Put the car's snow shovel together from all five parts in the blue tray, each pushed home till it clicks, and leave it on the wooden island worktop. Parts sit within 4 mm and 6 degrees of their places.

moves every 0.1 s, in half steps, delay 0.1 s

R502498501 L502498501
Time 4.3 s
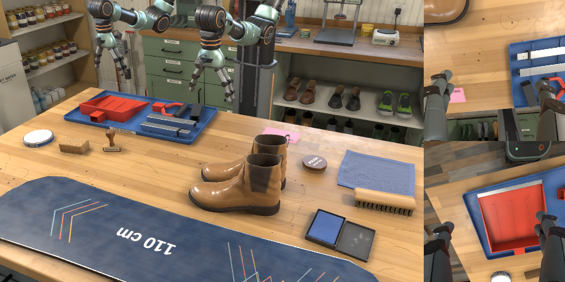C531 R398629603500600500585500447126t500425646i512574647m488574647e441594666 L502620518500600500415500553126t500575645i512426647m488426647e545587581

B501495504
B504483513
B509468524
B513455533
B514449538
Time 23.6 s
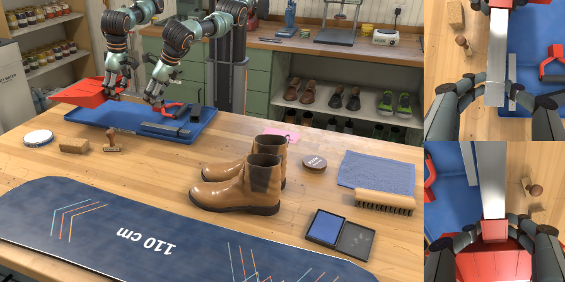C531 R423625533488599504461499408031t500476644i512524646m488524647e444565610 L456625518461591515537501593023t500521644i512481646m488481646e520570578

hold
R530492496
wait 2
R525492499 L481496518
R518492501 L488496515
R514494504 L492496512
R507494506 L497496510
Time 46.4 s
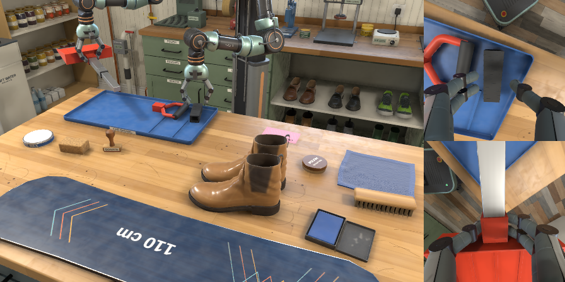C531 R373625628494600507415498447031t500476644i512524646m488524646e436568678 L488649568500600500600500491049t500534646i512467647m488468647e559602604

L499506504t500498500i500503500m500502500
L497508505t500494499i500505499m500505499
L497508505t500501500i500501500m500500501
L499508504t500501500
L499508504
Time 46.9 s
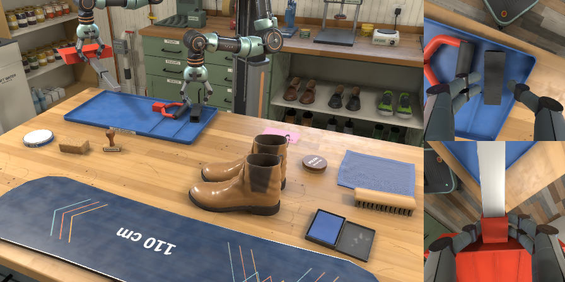C531 R373625627494600507415498447031t500476644i512524646m488524646e436568678 L487651569500600500600500491041t500529645i512471646m488471646e558603606

L499510504
L501508502i500499500
L501508502
L501510502
L501510504
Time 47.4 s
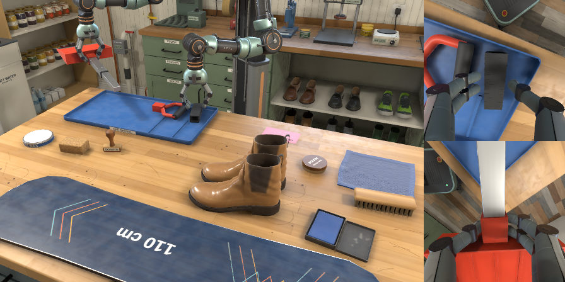C531 R373625628494600507415498447031t500476644i512524646m488524646e436568678 L487654569500600500600500491043t500531645i512470646m488470647e557603607

L501508504
L501508502
L502510501
L502510501
L501508502
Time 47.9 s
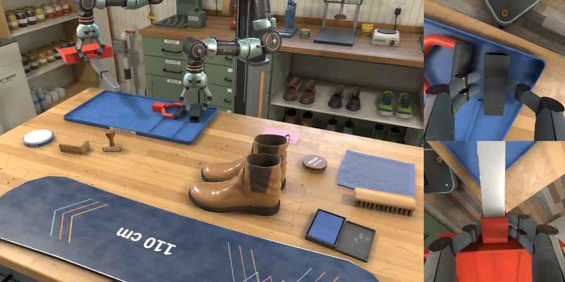C531 R373625628494600507415498447031t500476644i512524646m488524646e436568678 L487657569500600500600500491044t500531645i512470646m488470647e557604608

L501508502
hold
hold
hold
Ri500471488m500472489
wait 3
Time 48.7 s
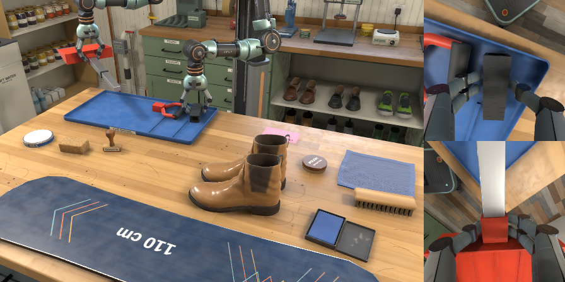C531 R373625628494600507415498447031t500476644i512524646m488524646e436568678 L487659569500600500600500491044t500531645i512470646m488470647e557604609

Lt500496500i500504500m500506499
hold
Lt500496500i500504500
Lt500496500i500504500m500505500
Lt500496500i500504500m500504500
Lt500501500i500504500m500499500
Lt500494498i500504499m500504499
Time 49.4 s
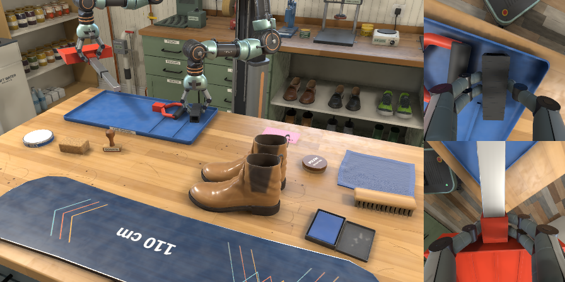C531 R373625628494600507415498447031t500476644i512524646m488524646e436568678 L487659569500600500600500491034t500526645i512476647m488476647e557604609

Lt500479492i500514495m500516495
Lt500466484i500524490m500526490
Lt500465482i500527489m500528488
L501492502t500465482i500528489m500529488
L501482502
L501468502
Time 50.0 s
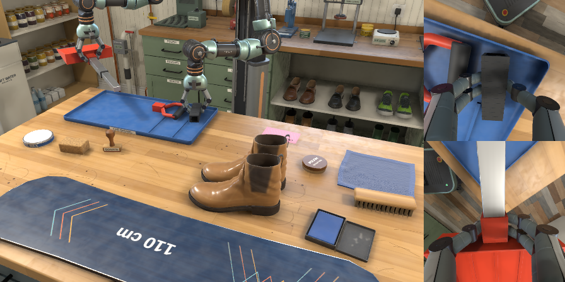C531 R373625627494600507415498447031t500476644i512524646m488524646e436568678 L487658569500600500600500491029t500523644i512477646m488477646e557604608

L501452502
L501446502
L499448502
L501464502
L501482502
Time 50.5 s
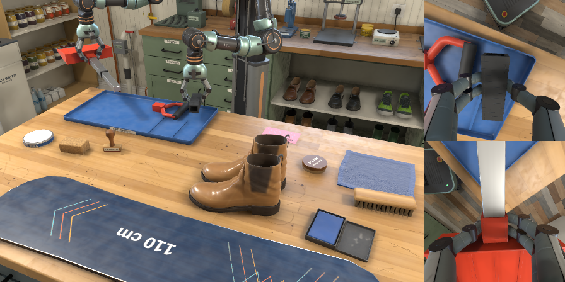C531 R373625628494600507415498447031t500476644i512524646m488524646e436568678 L487646569500600499600500491029t500523644i512477646m488477646e557602604

hold
hold
hold
R499498510 L481494487498490499500
R496500515498500499500 L458490470498478499500
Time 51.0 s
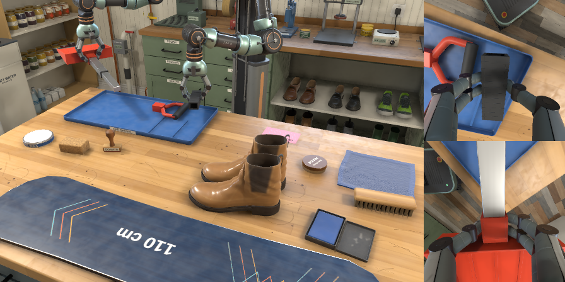C531 R373625628493600507415498447031t500476644i512524646m488524646e436568678 L485645568500600499600500494029t500523644i512477646m488477646e555603604

R490504520496500499500 L435484458496466499500
R487506525496500499500 L418476451494460500500
R486508527497500497500 L407468452494458500500
R486506527495500497500 L404462457494458500500
R491504527 L402462465494460500500
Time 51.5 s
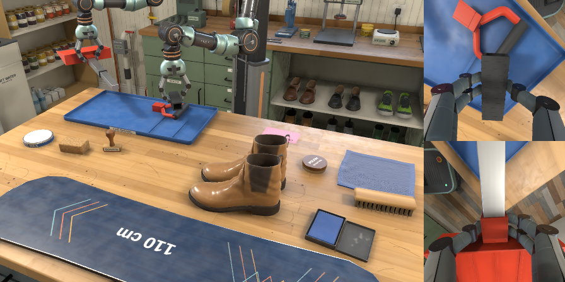C531 R369628633496600503415498447031t500476644i512524646m488524646e434571683 L463639554502600496596500529029t500523644i512477646m488477646e527600599

R494502523496500499500 L398466472494462498500
R495500519 L398470481494466498500
R496500515498498499500 L391472489492468498500
R499500512 L396470501488472497500
R499498510 L406468510488478499500
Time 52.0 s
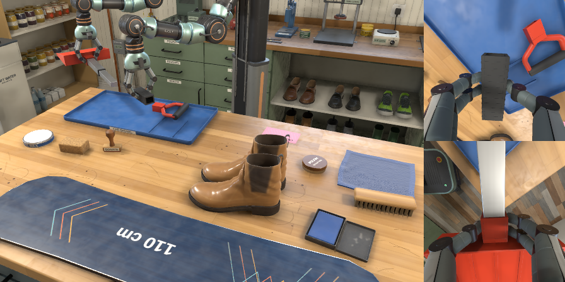C531 R367630637496600501416498446031t500476644i512524646m488524646e433573686 L434631549507599491581500558029t500523644i512477646m488477646e497584597

R500496508 L429474524490486499500
L447480533494492500500
L470488535
L484492529
L495498517
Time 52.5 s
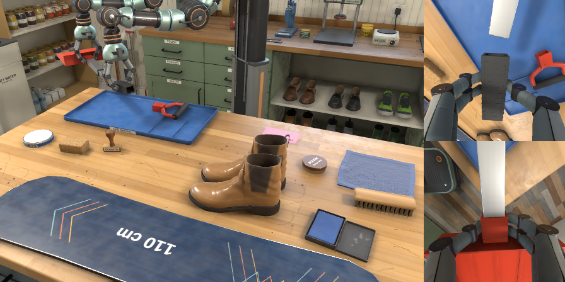C531 R367630638496600501416498446031t500476644i512524646m488524646e433574686 L420627557508599487577502564029t500523644i512477646m488477646e486575602

hold
hold
Lt500467483i500528488
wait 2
L506496502
R504494501 L508496500
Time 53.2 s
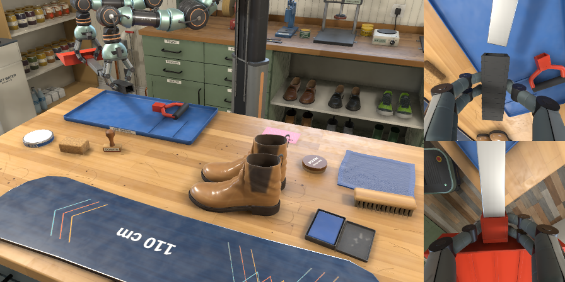C531 R367630638496600501416498446031t500476644i512524646m488524646e433574686 L420627557508599487577502564029t500523644i512477646m488477646e486575602

hold
R504494501
hold
hold
L497498512498500499500
L493498519
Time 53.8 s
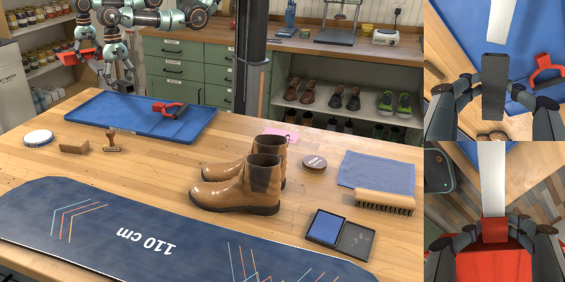C531 R367630638496600501416498446031t500476644i512524646m488524646e433573686 L420627557508599486577502564029t500523644i512477646m488477646e486575603

L493498517
L497498512
hold
L503500503
L506504502
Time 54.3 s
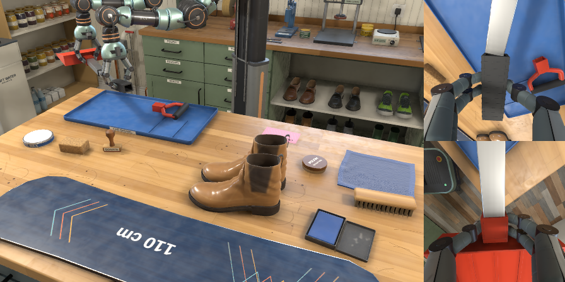C531 R367630638496600501416498446031t500476644i512524646m488524646e433573686 L418628560508599486577503564029t500523644i512477646m488477646e485575604

L504508501
L502504501
L498498499
R504494501498500499500 L498496499
L498498499
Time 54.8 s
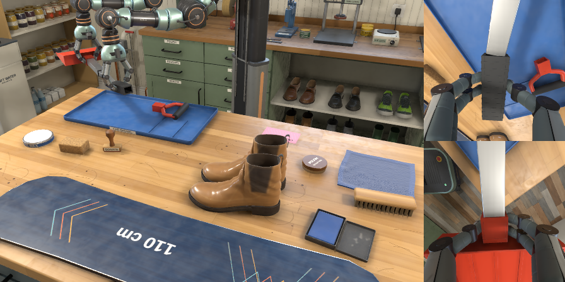C531 R367630638497600501416498446031t500476644i512524646m488524646e433573686 L417629559509599486577502564029t500523644i512477646m488477646e484574603

L497496503
L497496510502500501500
Ri500470487m500473490 L497498510505506503500
L498500508510514509500
L499500504513516512500
